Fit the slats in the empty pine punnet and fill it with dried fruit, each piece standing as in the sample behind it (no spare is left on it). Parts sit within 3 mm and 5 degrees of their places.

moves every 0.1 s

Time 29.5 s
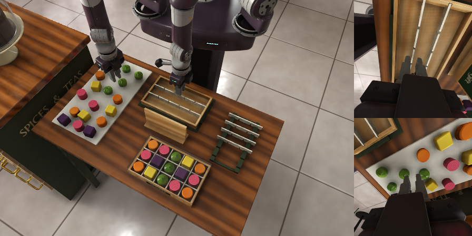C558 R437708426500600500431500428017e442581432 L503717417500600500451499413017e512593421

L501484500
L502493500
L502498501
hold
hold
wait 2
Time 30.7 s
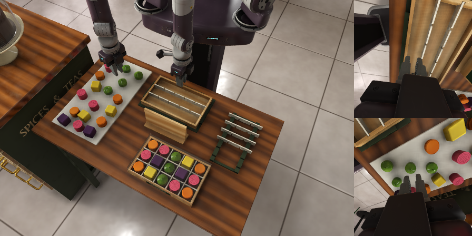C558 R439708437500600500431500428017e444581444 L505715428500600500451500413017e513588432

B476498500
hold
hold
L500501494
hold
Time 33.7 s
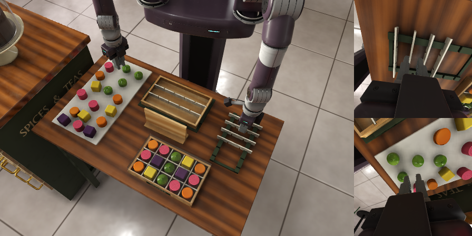C558 R440707443500600500431500428017e444581449 L565724376500600501451501413021e565601397

hold
L500502504
L499504508499500500500
L499508507
L500511503
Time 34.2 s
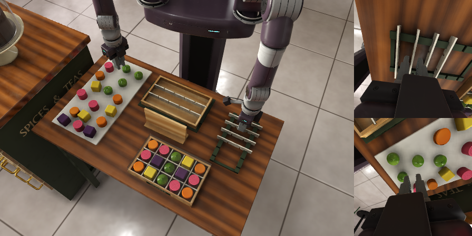C558 R440707443500600500431500428017e444581449 L565726378500600500451500413021e565602397

L500511501
L500508501
L500504501
hold
hold
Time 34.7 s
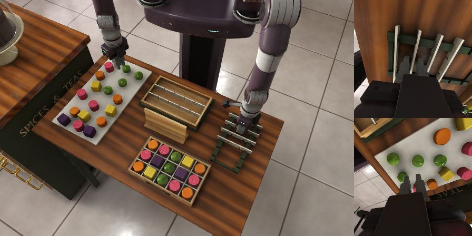C558 R440708443500600500431500428017e444581449 L565730378500600500451500413021e565606395

L501499501500500500480
hold
hold
hold
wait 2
L500490501e500494509
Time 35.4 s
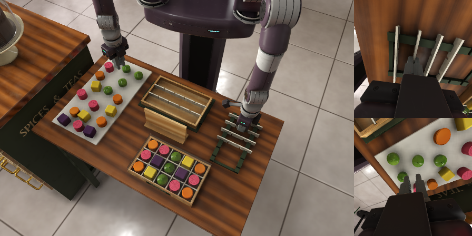C558 R440707443500600500431500428017e444581449 L565730378500600500451500413004e565606395

L499481501e500486513
L496474503500502500500
L491472505500506500500
L483480509500511500500
L476489513501515500500
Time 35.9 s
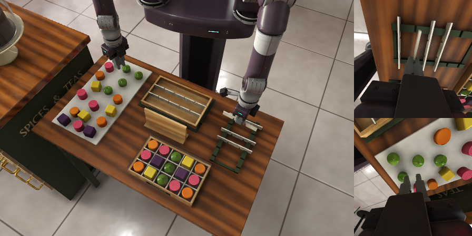C558 R440707443500600500431500428017e444581449 L561719380500600499443499418004e562595402

L472496515501518500500
L470499516500519500500
L470499516500519501500
L471500517501518501500
L471500517501519501500
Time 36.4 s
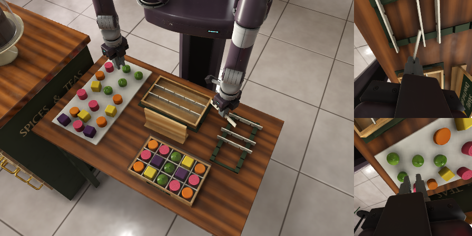C558 R440707443500600500431500428017e445581449 L544718389501600500417500444004e550593406

L470500517500519501500
L470500517500519501500
L470500516500519500500
L471499516500519500500
L470499516500519501500
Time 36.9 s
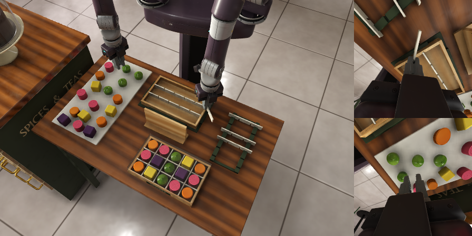C558 R440708443500600500431500428017e445581449 L529718397501600500404501473004e538593412

L470499516500519501500
L471500516500519501500
L470500517501519501500
L470500517501519501500
L471500517500519500500
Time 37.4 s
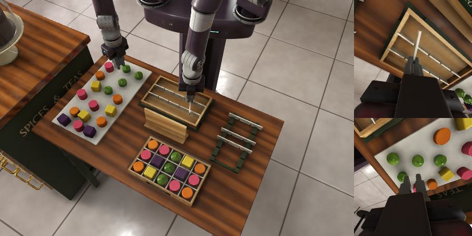C558 R440708443500600500431500428017e445581449 L512718406500600500401500511004e527594420

L471499516500519501500
L471499516500518501500
L471500517501518500500
L475501515503516499500
L480503513505514499500
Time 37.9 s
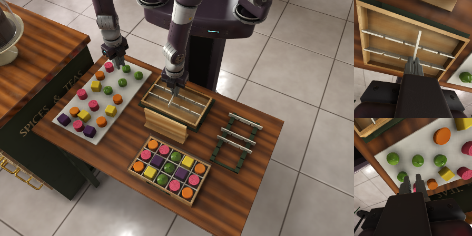C558 R439708443500600500431500428017e445581449 L497718414502600502409501542004e518596427

L486505509504510500500
L493506506502505500500
L498504503501502500500
hold
hold
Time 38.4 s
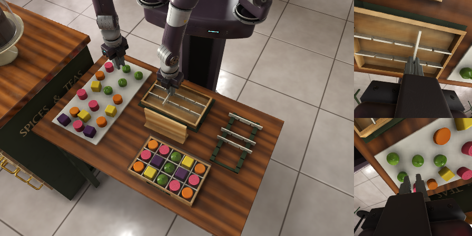C558 R440708443500600500431500428017e445581449 L494720416503600505413500549004e515599427

hold
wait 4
L502500499499500500500
L503502497
L503503497499501500500
L502504498
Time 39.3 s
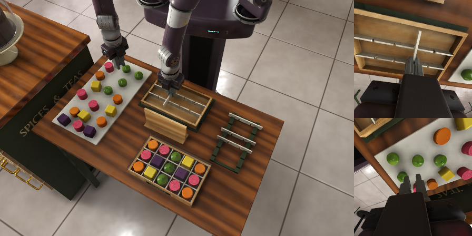C558 R439708443500600500431500428017e444581449 L495721415503600504413501549004e515600427

L502504500499500501500
L501504501
L501504501
L502503501
L501503500
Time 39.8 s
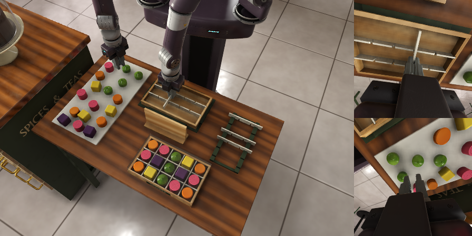C558 R439708443500600500431500428017e444581449 L495724415502600503413501549004e514601427

hold
L500501499
L500501499499500500500
L501502500498500501500
L501504501497500502500
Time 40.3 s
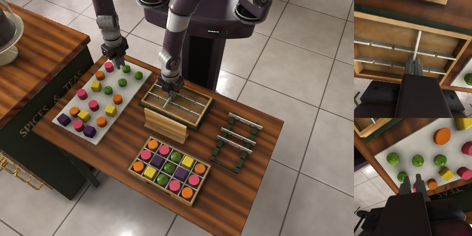C558 R440708443500600500431500428017e445581449 L495725414502600502413501549004e514603426

L501505501
L501505501499500501500
L502505501499500501500
L502505501
L501505500499500500500
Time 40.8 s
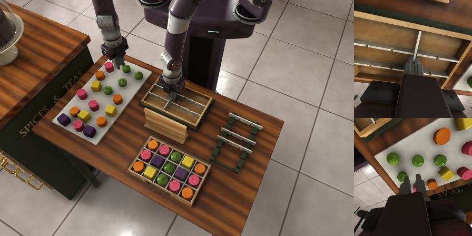C558 R440708443500600500431500428017e445581449 L495728414500600499413500549004e513605427

L501503500
L501501501
hold
hold
L501499501
hold
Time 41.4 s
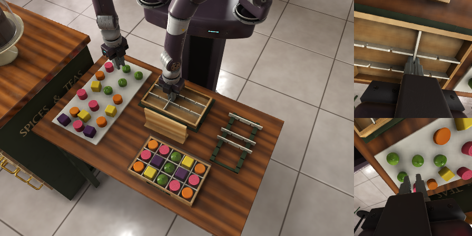C558 R439708443500600500431500428017e444581449 L495729414501600499413501549004e513606427

L501499500500500500500
hold
L501500500500500500515
L501499501500500500513
L501499501
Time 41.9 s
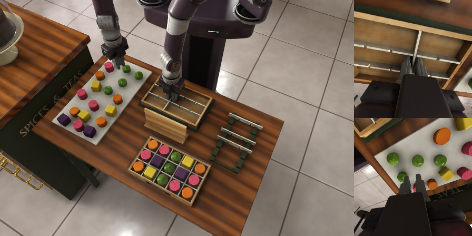C558 R440708443500600500431500428017e445581449 L495729414501600499413501549017e513606427

hold
L501496500
L501488501500500501500
L501480501
L503473500501498501500
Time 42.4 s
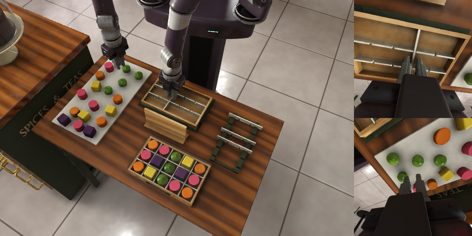C558 R440708443500600500431500428017e444581449 L495723414500600499413500549017e514601427

L507473497501495500500
L514482491500491500500
L521492486500487500500
L526497483500483499500
L528499482500482499504
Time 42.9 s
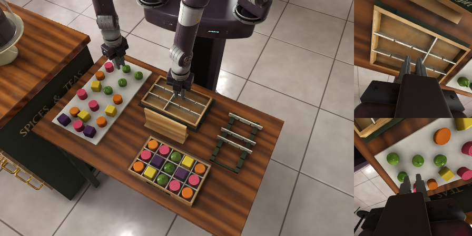C558 R440708443500600500431500428017e444581449 L504716408500600500404500528017e521594424

L529499482500481500500
L529499482500481500500
L529499481500481500500
L529500482500481499500
L529500482499481499500
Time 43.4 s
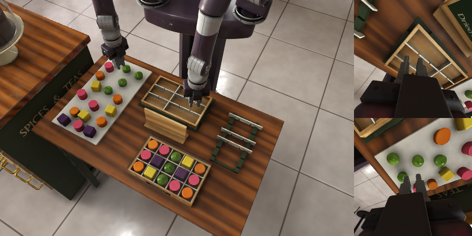C558 R440708443500600500431500428017e444581449 L519716398500600500400500493021e531593415

L529500482499481499500
L529499482500481500500
L528499481500481500500
L528499481500481499500
L529500482499481499500
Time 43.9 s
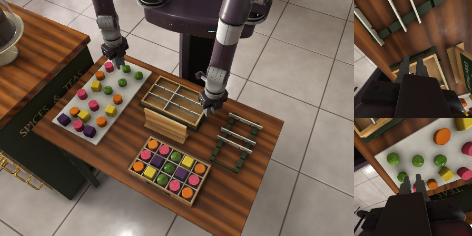C558 R440708443500600500431500428017e444581449 L532716388500600501408500462021e542593408

L529500482499481500500
L529499482500481500500
L529499481500481499500
L528499481500481499500
L528500482500481499500
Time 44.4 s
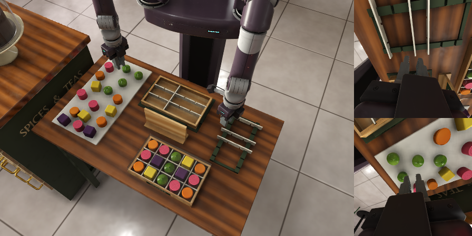C558 R440708443500600500431500428017e444581449 L549716377500600501429500429021e553594402

L528500482499481500500
L526500484499483500500
L521503486500486499500
L515511491500490499500
L510516494499493499500
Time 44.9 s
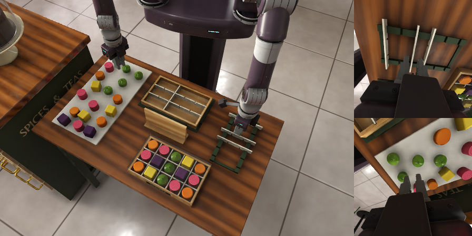C558 R440707443500600500431500428017e444581449 L559720370500600501450500413021e561598398

L505516498
L501512500
L500506501
hold
hold
hold
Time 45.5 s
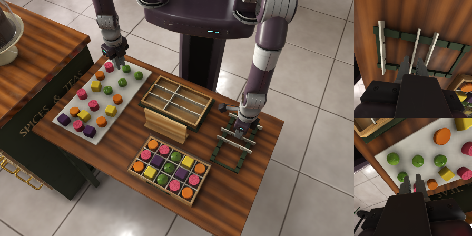C558 R440707443500600500431500428017e444581449 L560724369500600500451500413021e562602396

L500506500
L500513500
L500514501
L501511501
hold
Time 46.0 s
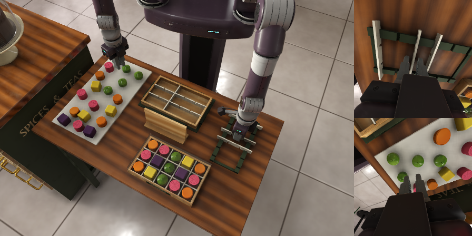C558 R440708443500600500431500428017e444581449 L560730369500600500451500413021e562607394

L500501501
hold
L500499501500500500480
hold
hold
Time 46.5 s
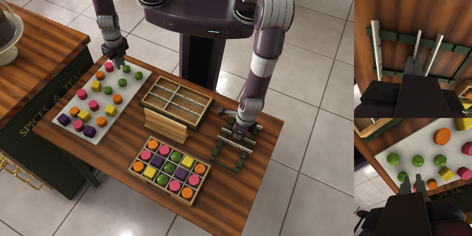C558 R440708443500600500431500428017e444581449 L560730369500600500451500413003e562608394

hold
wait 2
L501490501
L500481501
L498475502500502501500
L495476504500504501500
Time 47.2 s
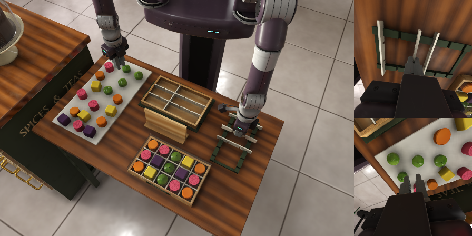C558 R440708443500600500431500428017e444581449 L560725369500600500451500413004e562602396

L489483509500509500500
L483491513501514500500
L479496515501517500500
L478499517500519500500
L478500517500519500500
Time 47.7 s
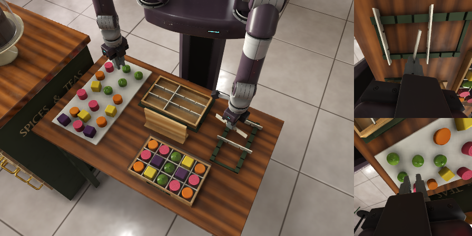C558 R440708443500600500431500428017e445581449 L552719375500600500432500427004e555596400

L477500517500519500500
L477499517500519501500
L477499518500519501500
L477500518500519500500
L477500517500519500500
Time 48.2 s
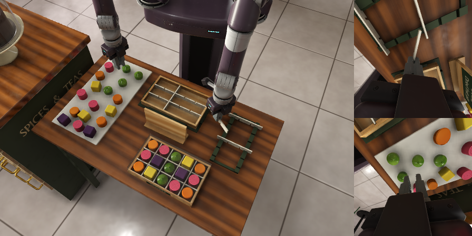C558 R440708443500600500431500428017e445581449 L538719385500600499409500459004e545595405

L477499516500519501500
L477499517501519501500
L478500518501519500500
L478500518500519500500
L477499517500519501500
